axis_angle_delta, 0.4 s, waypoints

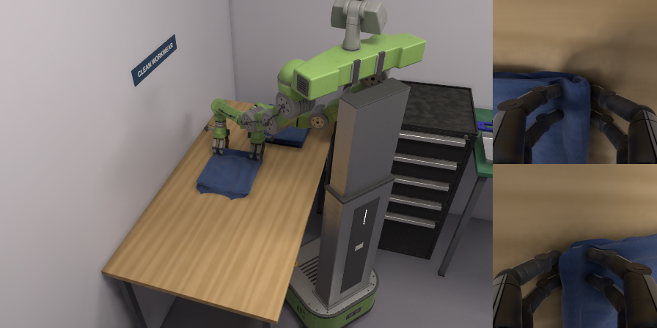R 455 159 19, -15 16 -97, -65 72 22, 29, tips 18 -24 145, 18 21 145, -18 22 145, -18 -22 145. L 603 294 18, -12 14 -98, 66 -73 -19, 30, tips 18 24 145, 18 -23 145, -18 -22 145, -18 23 145. Base. Camera -988 989 1344, 68 -36 -63, -50 -87 -4

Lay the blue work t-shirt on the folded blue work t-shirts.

right position: -0.3 0.1 -0.2; gripper: 3.2; thumb: 0.0 0.3 -0.1; index: 0.0 -0.3 -0.1; middle: 0.0 -0.3 -0.1; ring: 0.0 0.4 -0.1
left position: -0.3 0.1 -0.2; rotation: 0.30 0.94 -0.16 0.1; gripper: 3.3; thumb: 0.0 -0.2 0.0; index: 0.0 0.2 0.0; middle: 0.0 0.3 0.0; ring: 0.0 -0.4 -0.1
base: 0.0 0.0 0.0
